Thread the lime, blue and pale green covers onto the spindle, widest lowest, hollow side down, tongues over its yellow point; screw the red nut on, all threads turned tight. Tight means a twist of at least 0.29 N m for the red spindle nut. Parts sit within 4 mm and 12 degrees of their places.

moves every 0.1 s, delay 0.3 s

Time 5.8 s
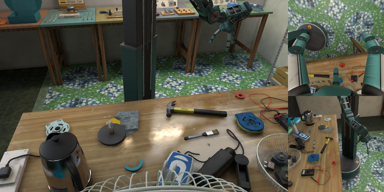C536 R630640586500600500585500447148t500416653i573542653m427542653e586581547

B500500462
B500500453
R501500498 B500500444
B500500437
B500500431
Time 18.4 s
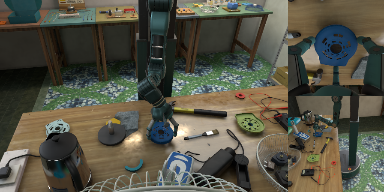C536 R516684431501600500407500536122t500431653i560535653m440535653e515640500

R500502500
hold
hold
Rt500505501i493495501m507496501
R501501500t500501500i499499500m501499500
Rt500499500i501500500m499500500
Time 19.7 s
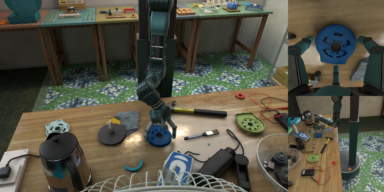C536 R516683431500600500407500537129t500427653i563536653m437536652e515640500

R555492512495486499500
R558493512495485500500
R558494512495485500500
R558495512495485500500
R558497513494485500500
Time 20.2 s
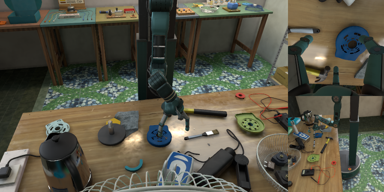C536 R536677435500600494402502519134t500424653i565537653m435538653e518640505

R559497513494484500500
R559497512495484500500
R559498512495485501500
R559498512494485501500
R559499512494485501500
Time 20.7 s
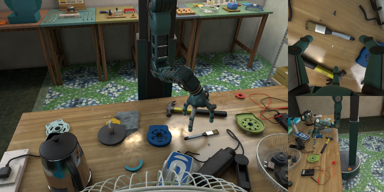C536 R565674442501599484400500492134t500424653i565537653m435538653e522640505

R559500512494485501500
R559501512494485502500
R559501512494485503500
R558502512495485503500
R558503513495485503500
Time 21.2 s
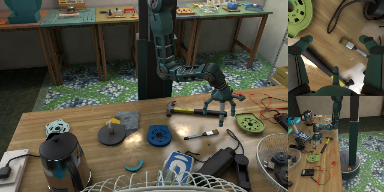C536 R596674448503597475406494466134t500424653i565537653m435538653e533638498

R555503512495486503500
R545504510495488502500
R532504507497492501500
R517503504498495500500
hold
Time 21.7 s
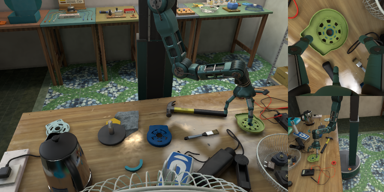C536 R625675454504594466418484445134t500424653i565537653m435538653e553631494

hold
hold
hold
hold
R499500499
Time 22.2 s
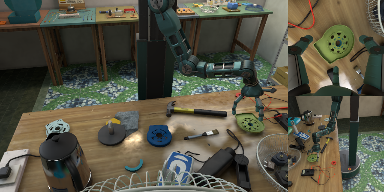C536 R631676455506593464422482440134t500424653i565537653m435538653e556630494

hold
hold
hold
R499507500500502501500t500504500i498499500m502499500
R499513500t500506500i496498500m504498500
